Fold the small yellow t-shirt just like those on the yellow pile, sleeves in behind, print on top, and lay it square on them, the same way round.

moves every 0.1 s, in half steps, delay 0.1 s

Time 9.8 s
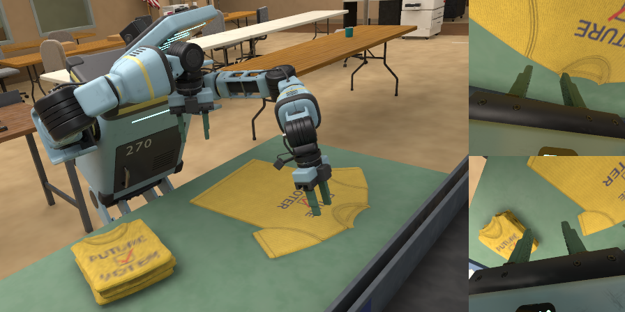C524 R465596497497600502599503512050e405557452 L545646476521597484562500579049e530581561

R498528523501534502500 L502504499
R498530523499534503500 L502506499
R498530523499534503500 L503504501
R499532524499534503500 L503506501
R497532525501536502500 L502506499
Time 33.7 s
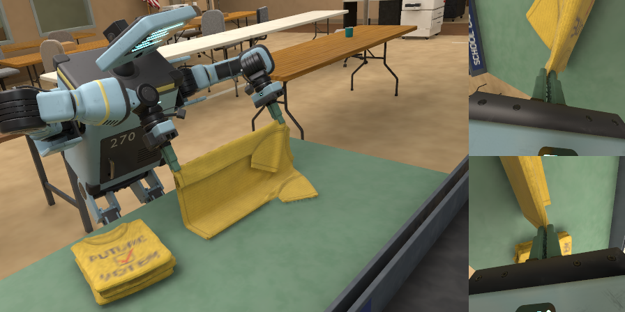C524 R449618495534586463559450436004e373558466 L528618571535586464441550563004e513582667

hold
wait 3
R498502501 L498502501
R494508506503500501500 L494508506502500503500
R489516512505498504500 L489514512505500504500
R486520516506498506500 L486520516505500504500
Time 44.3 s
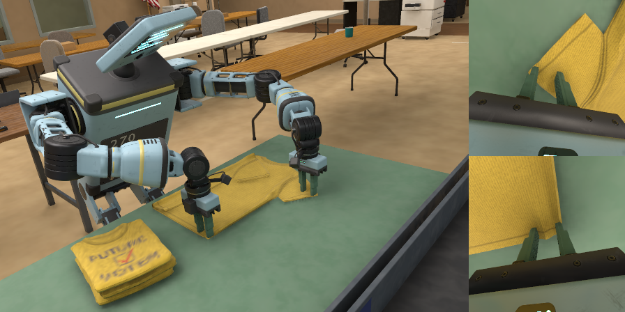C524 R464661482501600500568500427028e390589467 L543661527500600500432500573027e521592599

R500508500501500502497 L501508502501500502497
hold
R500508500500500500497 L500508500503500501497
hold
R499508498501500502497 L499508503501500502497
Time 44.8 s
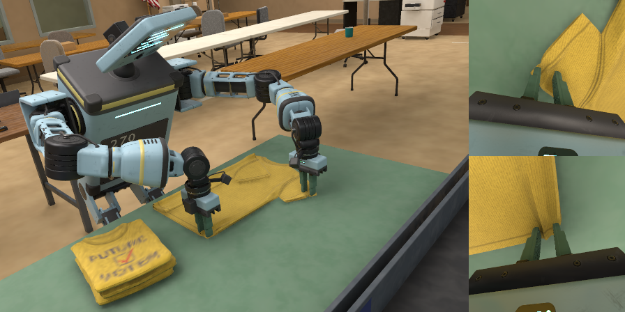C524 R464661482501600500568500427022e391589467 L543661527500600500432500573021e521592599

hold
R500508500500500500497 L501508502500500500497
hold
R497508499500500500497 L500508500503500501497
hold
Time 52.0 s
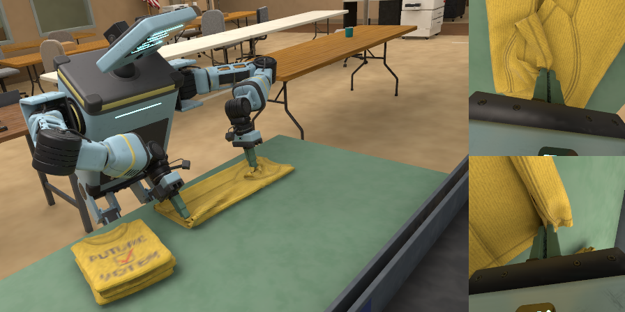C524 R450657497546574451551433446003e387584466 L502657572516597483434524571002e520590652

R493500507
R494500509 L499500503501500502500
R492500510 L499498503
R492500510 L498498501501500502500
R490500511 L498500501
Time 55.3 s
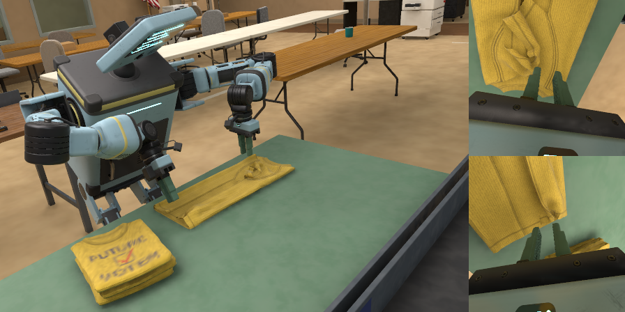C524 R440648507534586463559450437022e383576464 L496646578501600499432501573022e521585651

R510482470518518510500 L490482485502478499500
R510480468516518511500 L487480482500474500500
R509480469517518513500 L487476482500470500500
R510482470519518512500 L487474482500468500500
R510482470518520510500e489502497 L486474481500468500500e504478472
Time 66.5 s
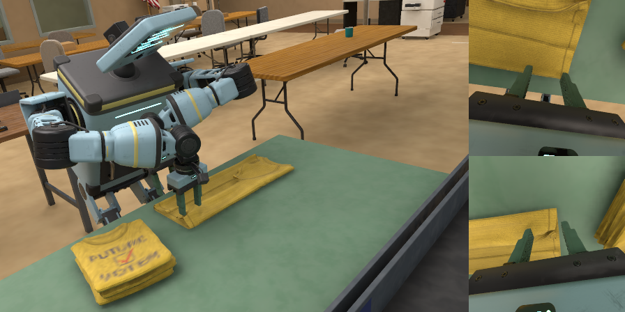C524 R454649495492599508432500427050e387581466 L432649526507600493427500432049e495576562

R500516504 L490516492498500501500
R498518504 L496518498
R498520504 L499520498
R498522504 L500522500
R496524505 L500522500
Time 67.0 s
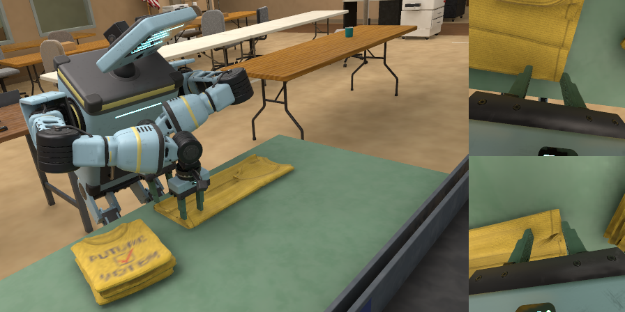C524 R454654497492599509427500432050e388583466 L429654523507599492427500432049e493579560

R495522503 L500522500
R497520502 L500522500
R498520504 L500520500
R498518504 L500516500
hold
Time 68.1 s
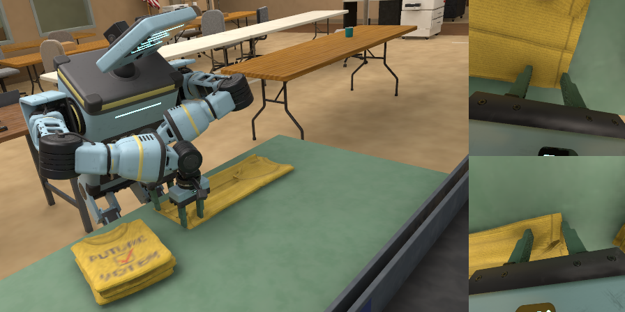C524 R453661498493599509427501432047e388587466 L429661523506599492427499432049e492584559

R498508501502500499500 L501508502502500499497
R500508500503500501497
L503508501502500499497
R500508500500500500497
R500508500500500500500 L503508501500500500497
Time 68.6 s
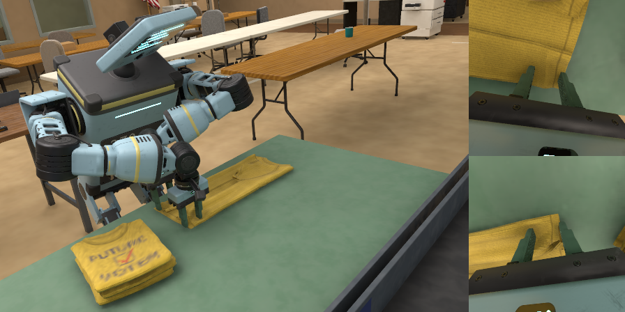C524 R453661498494599511427503432042e386588465 L429661523506599492427499432042e492584559

R500508500503500501497
L503508501502500499497
R500508500502500499497
L503508501501500497497
R498508501500500500497
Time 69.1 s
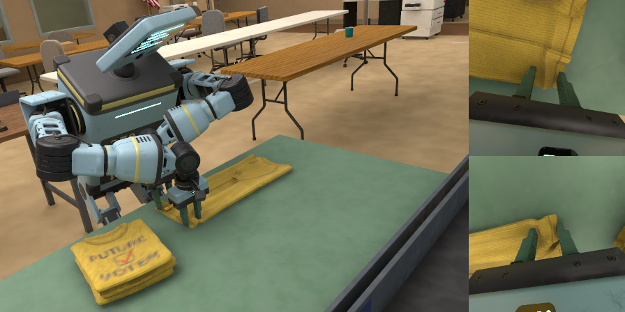C524 R453661498494599511426503432035e386588465 L429661523506599492427499432037e492584559

L503508501502500499497
R501508502503498501497
L501508502500500500497
R500508500500500500497
L504508502502500499497
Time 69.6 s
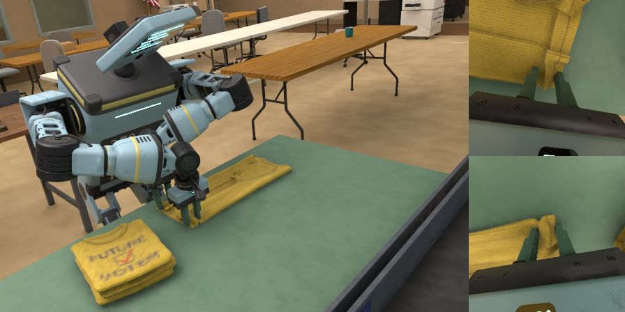C524 R453661498494599511427503432029e387588465 L429661523506599492427499432030e492584559

R498508501502500499497
R498508501503500501500 L503508501502500499497
R500508500501500502497
L503508501502502499497
R500508500500500500497
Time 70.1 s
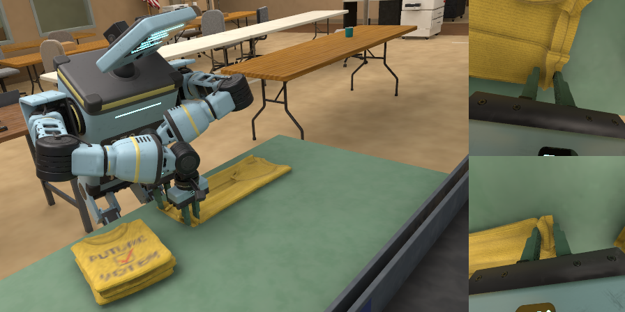C524 R453661498494599511427503432022e387588465 L429661523506599492427499432025e492584559

L501508502500500500497
R498508501503500501497
L503508501502500499497
R500508500500500500497
L503508501501500497497
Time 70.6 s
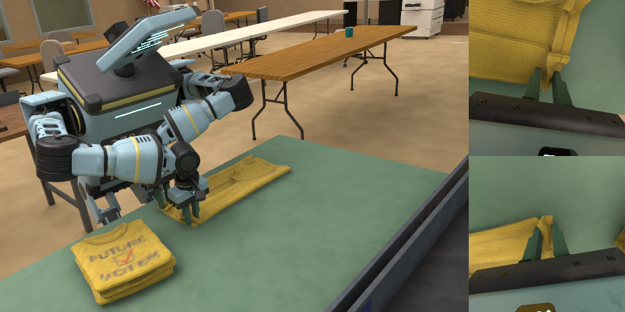C524 R453661498495599511426504432018e386588465 L429661523506599492427499432019e492584559

R497508499501500502497
L503508501500500500497
R499508498501500502497
L504508502502500499497
hold
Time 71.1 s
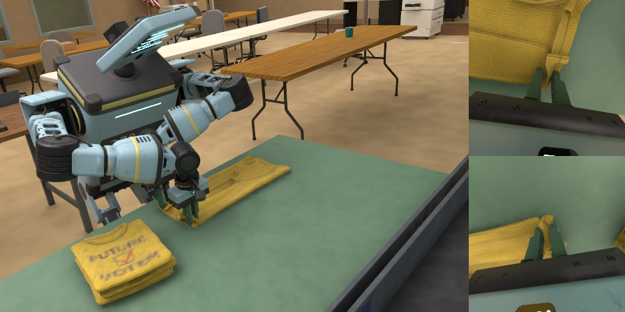C524 R453661498495599511426503432013e387588465 L429661523506599491427499432016e492584559

L503508501502500499497
hold
L501508502502500499497
hold
L503508501500500500497
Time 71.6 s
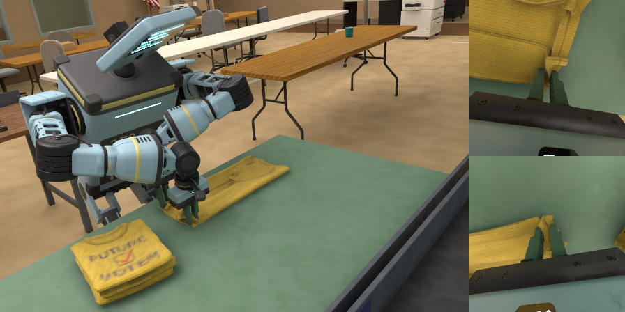C524 R453661498494599511426503432013e387588465 L429661523507599492427499432011e492584559

hold
hold
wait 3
R498508501500498500495 L503508501502500499497
R498506501 L501506502
R499500498501500502497 L500500500
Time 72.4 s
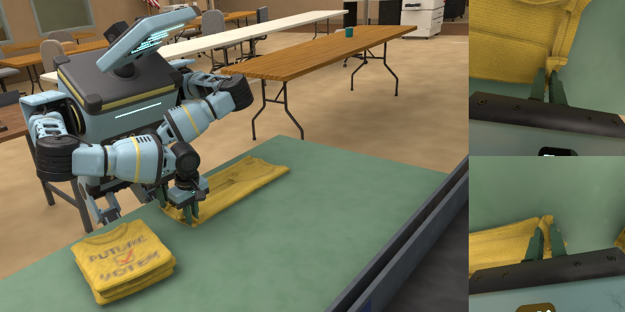C524 R453661498495599511427503432010e387588465 L429661523506599492427499432007e492584559

R497492495 L500492500
R495484496498500501497 L499484498500502500497
R496478498e497480499 L496478498
R497476495498500501500e497480499 L495476496
R496474493e494480499 L497474495
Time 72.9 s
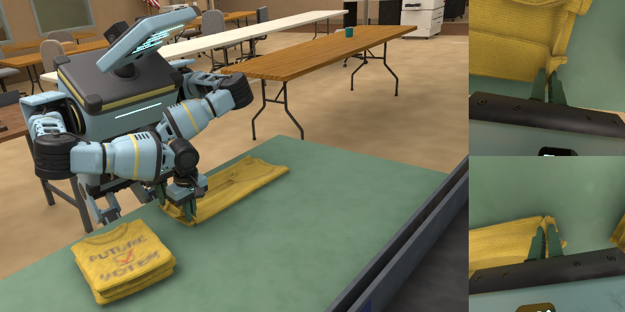C524 R452658498494599510427503432007e386585465 L429658523506599492426499432007e492582559

R495472492e494482499 L495472492
R495472492e491486496 L494472490
R492472491499500503500 L492472491
R493468488 L491468489e487478494
R493466488 L493468488
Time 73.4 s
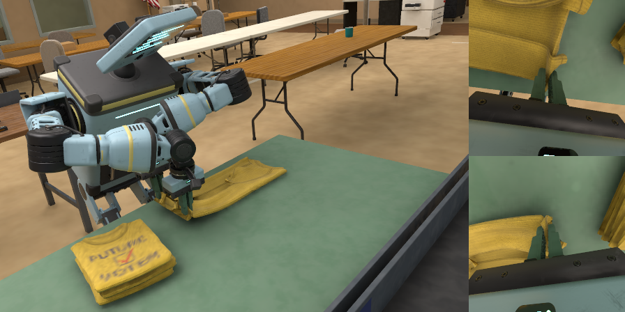C524 R451650495493599510427501432007e384581464 L427650521506599492426499432007e491579559

R491468486 L493468488
R491468486498500501500 L491468489
R493468488 L490468488
R493466488 L490466488
R493466485 L493466488
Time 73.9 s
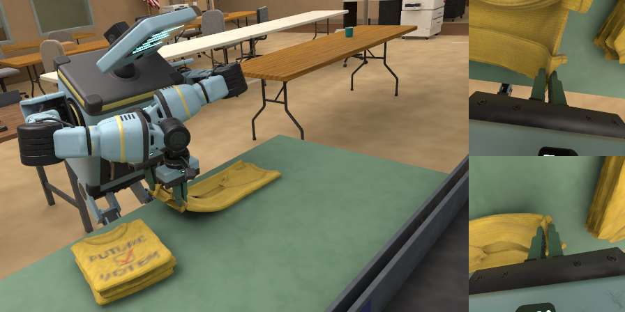C524 R448641492492599509427500432007e380576463 L425641518506599492426499432007e488573558

R493466488 L493466488
R493466488 L494466490
R494466490 L492466491
R494466490 L492466491
R494466490 L494466490
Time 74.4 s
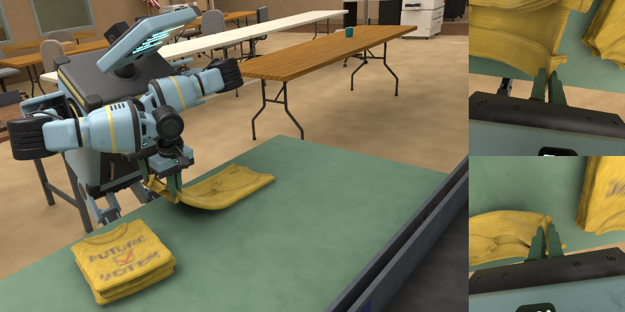C524 R446632489492599509427501432007e377572463 L423632515506599492426499432007e486569557

R494468490498500501500 L494470490
R495470492 L493470493
R495470492 L495470492501500497500
R496472493 L496472493
R497474495 L495474496
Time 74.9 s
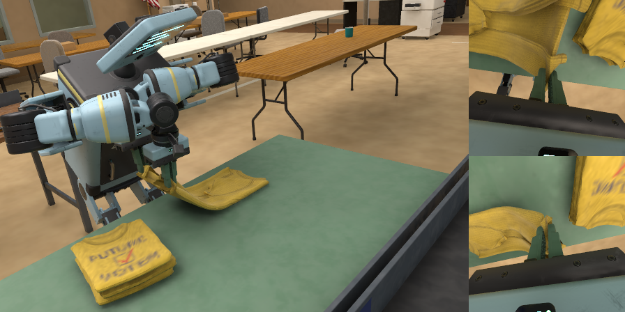C524 R445622486492599509427500432007e374568463 L421622512507599492426500432007e483565557

R499476498 L498476497
R500478500e499480506 L499478498
R500480500e500486504 L500480500
R500482500e499490503 L501482502
R500490500 L500490500
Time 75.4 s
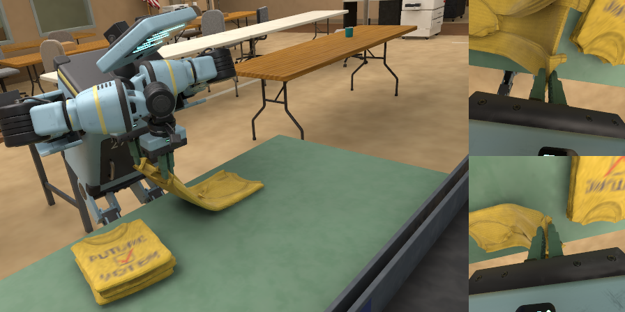C524 R444616486492599509427500432007e374565464 L420616512507599492426500432007e481561557

L500496500
hold
hold
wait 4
B500505500
B498512500
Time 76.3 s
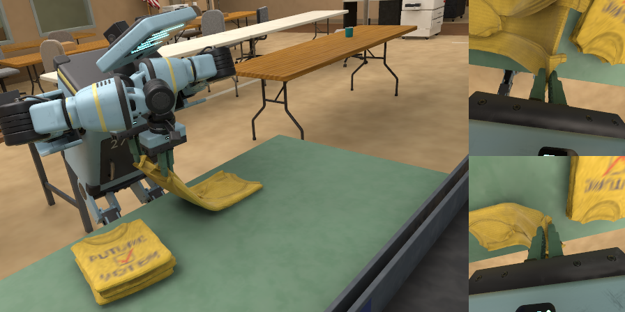C524 R444614486492599509427500432007e374564464 L420614512507599492426500432007e481561557

B496520500
B495526500
B495529500
B495529501
B495526501
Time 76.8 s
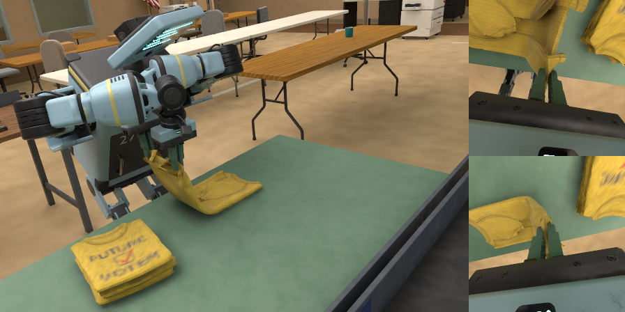C524 R451614495492599509427500432007e381564473 L427614521507599492426500432007e488561566

B496519500
B498511500
hold
hold
hold
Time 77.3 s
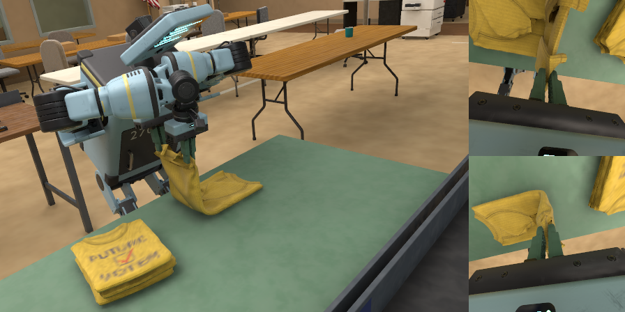C524 R457614503492599508427500432007e387564481 L433614528507599492427500432007e494561574

hold
hold
R500500500
hold
hold
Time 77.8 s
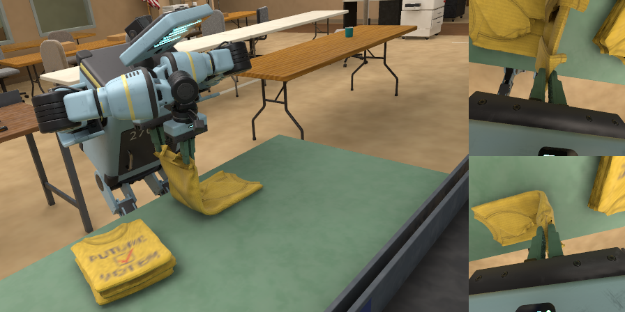C524 R457614502492599509427500432007e386564480 L433614528507599492427500432007e494561574

L500500500
hold
hold
Re503524493
Re506536491
Re504540491
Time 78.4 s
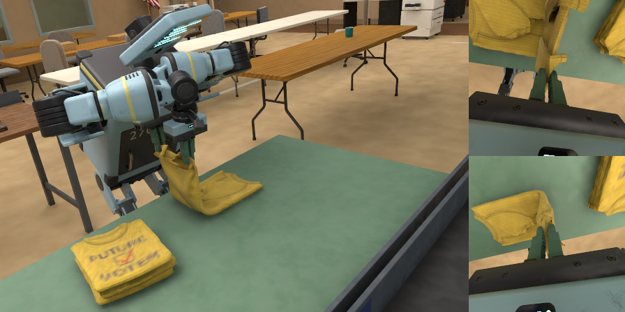C524 R456614502492599509427500432007e387566480 L433614528507599492427500432007e494561574

Re507540493
R502500503e514540496 L501500502
R508504509498500501500e520526502 L507504507499500503500
R516508514498500504500e528512506 L515508512498500504500
R520512516496500505500e530506510 L518510517498500504500
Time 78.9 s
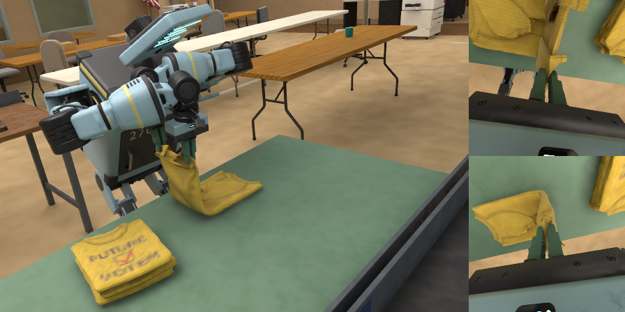C524 R457615503491599508427499432007e389576478 L434615529506599492427499432007e495561574

R521510518 L519510519498500504500
R520510521496500505500 L522512519496500505500
R523512521496500505500 L523512521496500505500
R525514522495498503500 L525514522496500505500
R524516523495498503500 L527516523496500505500
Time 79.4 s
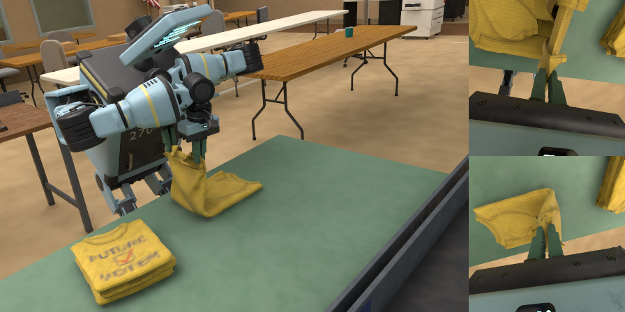C524 R463618508487599505427494432007e398576482 L439618533503599488427494432007e504563580

R525518525494500506500 L525518525496500505500
R527522523494500506500 L525520525496502505500
R527526523 L527524523498502504500
R525528522497500502500 L525528522498500504500
R524528523496500505500 L524530523498500504500
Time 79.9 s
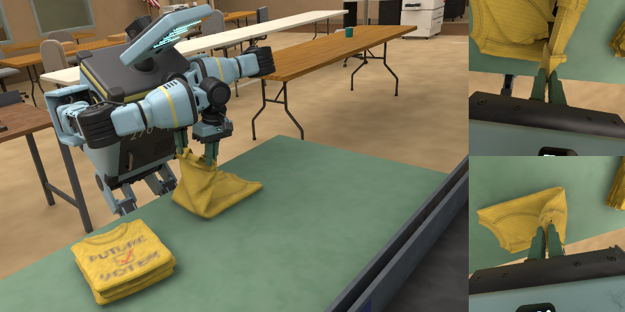C524 R471624515483599501428488432007e408578488 L447624540498599484427488433007e514568587

R527528523496500505500 L527530523496500505500
R528530525497500502500 L528530525497500507500
R527532523497500502500 L526528526498500504500
R527530523495498503500 L525530525498502504500
R527528523495498503500 L525530522496502505500
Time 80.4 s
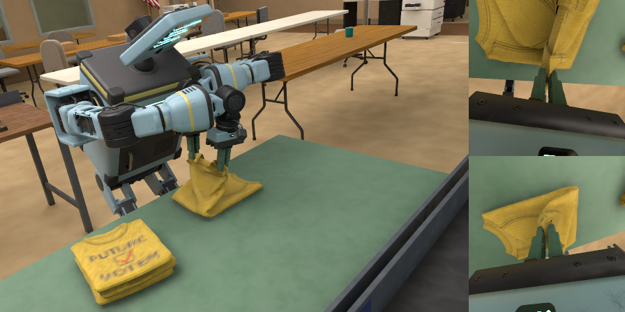C524 R478633521479598497428482432007e417581494 L454632547494598481427483434007e523575596

R525530525497500502500 L527530523496500505500
R524532523498500504500 L525530525498500504500e524516542
R523532521498500504500 L521532522498500504500
R522532519497500502500 L522532519498500504500
R522532519497500502500 L522532519498500504500
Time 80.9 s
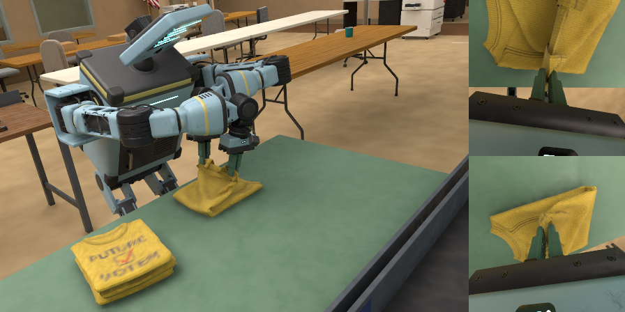C524 R485641528475597494429478433007e426585503 L461641553490597478428478434007e530581607

R520530521497500502500 L519530519
R519528519497500502500 L519530519497500502500
R518528517 L518528517
R517528515498498501500 L515528517499500503500
R516526514 L513526513
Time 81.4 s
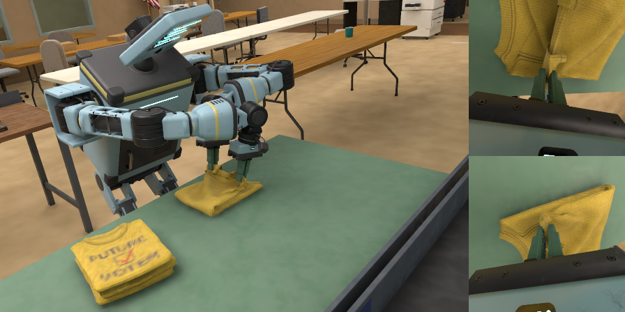C524 R490649533473596492430475433007e432590512 L467650558488596476428475435007e534588617

R513526513 L513524513
R512524511 L512522511
R511520510 L511520510
R509516506 L507518507
Re504514507 L503510505
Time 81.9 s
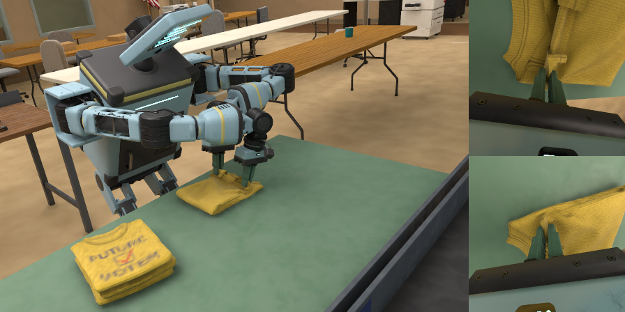C524 R493655535473596491431474433007e435594518 L470655561487596476428474435007e535592623

R500502500
hold
hold
R500500500503502498540 L500500500502500496540
R500500500506502494540 L499500498506500494540e493486474
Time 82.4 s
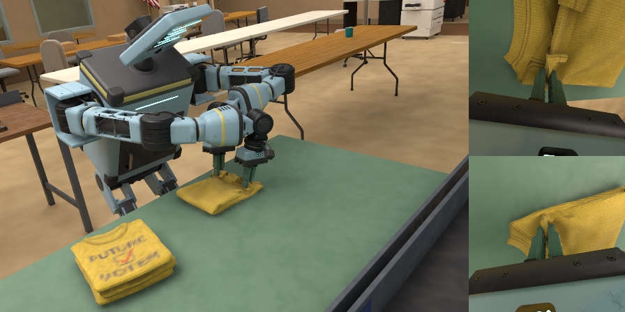C524 R494656536473596492430475433007e436596519 L470657562487596477428475435009e535593624

R498500497508500490540 L498498497508500490540
R498500497510500489533 L498496497510500489530
R499500498511502488500 L499498498511498488500
R497498499512502490500 L501498497511498488500
R497498499512500490500 L499498498511500488500
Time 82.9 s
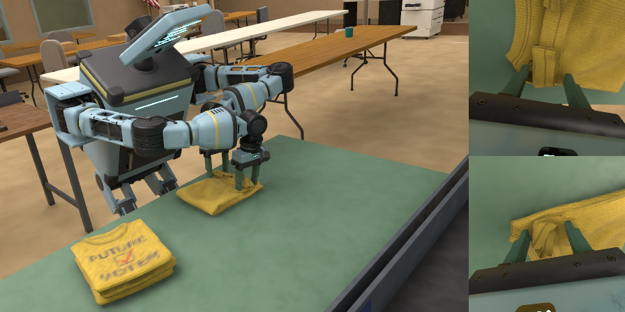C524 R494656535483598500428487432060e431596511 L470656561497599485427488433060e533590615

R499498498511500488500 L497498499510500489500
R499498498508500490500 L499498498508500490500
R497498499507500493500 L499500498507500493500
L499500498504500495500
R500500500502502499500
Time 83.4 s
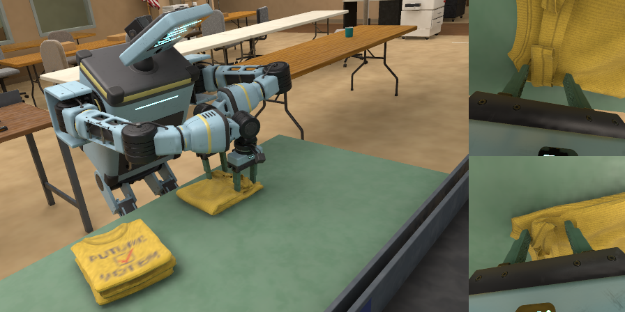C524 R493656535491599508427499432060e426598504 L469656561505600493427499432060e530587607

hold
R500500500500500500500
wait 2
R500502500502500496500 L500502500505500497500
R500502500507500493500 L500504500507498493500
R497504499509500492500 L500504500508498490500
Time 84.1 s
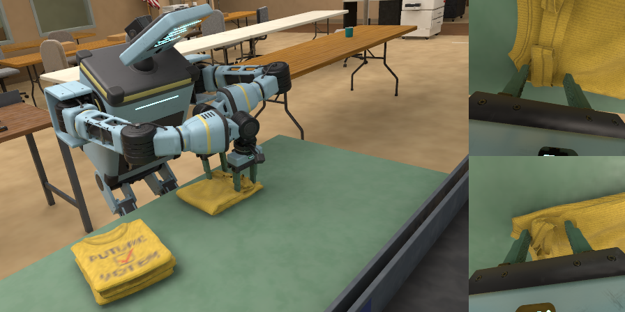C524 R493656535493599510427501432060e425598503 L469656561507600495427502432060e529587605

R498504501508502490500 L500502500508500490500
R498502501508502490500 L500502500508500490500
R499502503509500492500 L500502500507500493500
R506502506506500494500 L506502506506500494500
R513500513503500498500 L512502511
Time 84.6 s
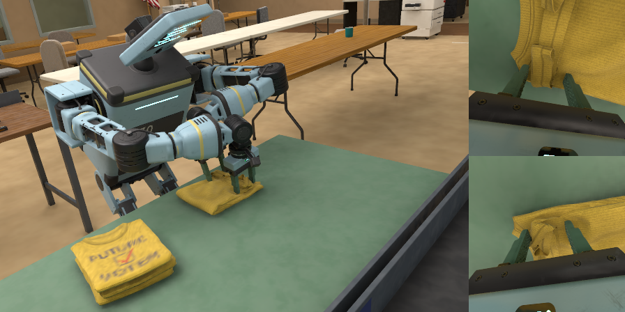C524 R493657535501598517427513433060e420601498 L469657561515599502428513432060e525586598

R515500517503500498500 L516500514502500499500
R515500517 L517498515502500499500
R515500512501500497500 L514500515503500498500e509490514
R516498514501500497500 L516500514
R514498515503500498500 L515498512501500497500
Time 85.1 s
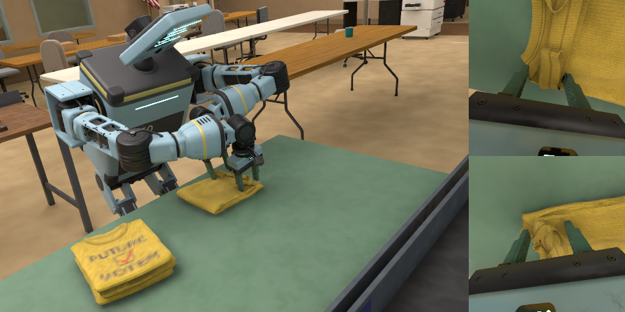C524 R496657539503598520427516433060e423601501 L473657564517598504428516432060e527585601

R516500514 L514500515501500497500
R516500514502500499500 L514500515503500498500
R514500515501500497500 L516500514503500498500
R513500513 L516500514
R514500515503500498500 L514500515501498497500
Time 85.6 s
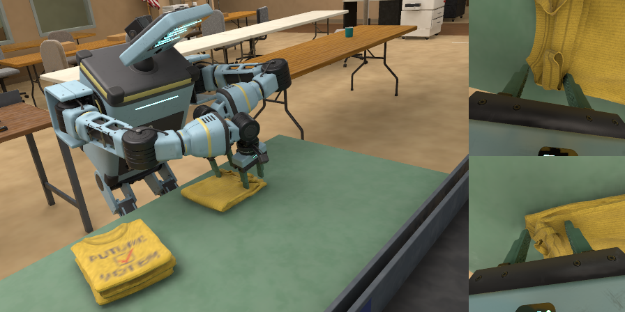C524 R501656543505598521427518434060e426602504 L477657568519598507428519433060e529584605

R517498515 L514498515
R515500512501500497500 L515498512502500499500
R510500508501500497500 L509500506
L502500503502500499500
L500500500
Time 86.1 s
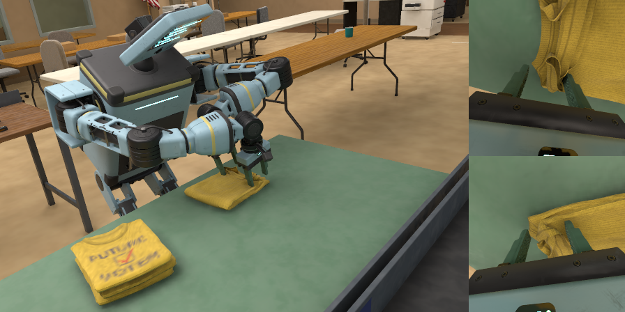C524 R504656546507597523428521434060e428602508 L481657571521598507429520433060e531584609

hold
hold
hold
R500504500
R500506500
R500506500
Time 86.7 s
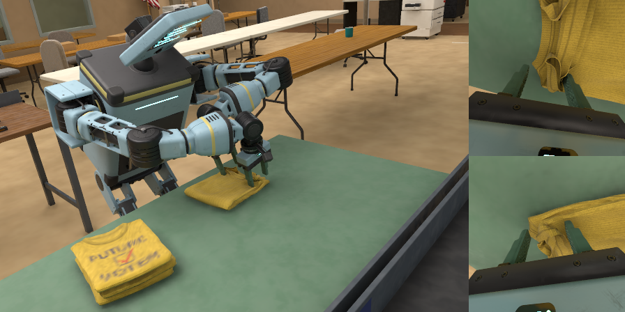C524 R504657546507597523428521434060e428602508 L481657571521597508429521433060e531584609

R500508500
R500508500
R500506500 L501500502
R500506500 L505500504
L510500508
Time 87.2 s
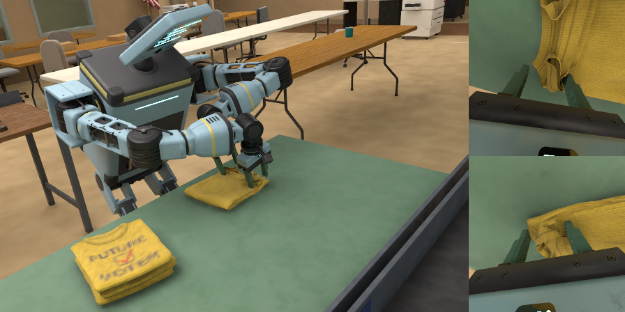C524 R504658546507597523428521434060e428603508 L481657572521597508429521433060e531584609

L512500511502500499500
L513500513
L512500511502500499500
L514500510
L514500510502500499500
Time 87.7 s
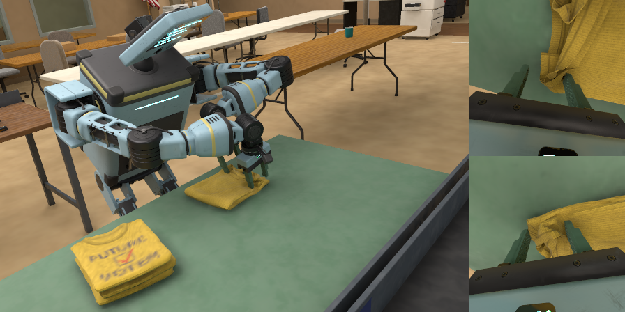C524 R504658546507597523428520434060e428603508 L484656574522597509429522433060e532584613

L512500511501500497500
L512500511501500497500e501494509
L512500511502500499500e503492512
L512500511502500499500
L514500510502500499500
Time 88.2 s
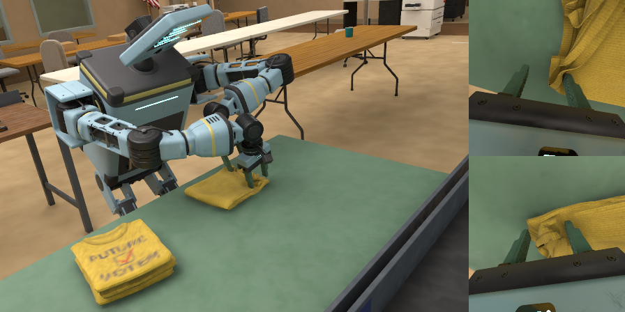C524 R504658546507597523428520434060e428603508 L487656577523597510429524433060e533583617

L513500509502500499500
L511500510
L512500511502500499500
L512498511
hold
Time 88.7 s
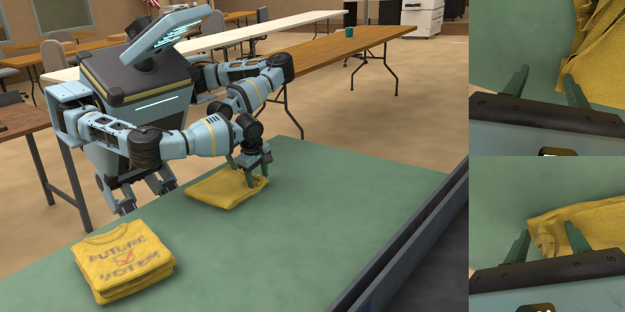C524 R504658546507597523428520434060e428603508 L491656581524596511430525433060e534582621

L503500501
hold
hold
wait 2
R501492502 L500488500
R504478502 L500476500
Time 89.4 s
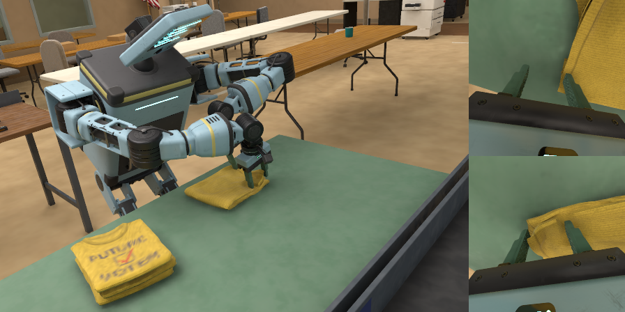C524 R504658546507597523428520434060e428603508 L491656581524596511430525433060e535582622

R505470504 L500470500
R502470503 L500470500
R500468500 L498470497
R497466495 L494470494
R488462489 L488468489e489472483
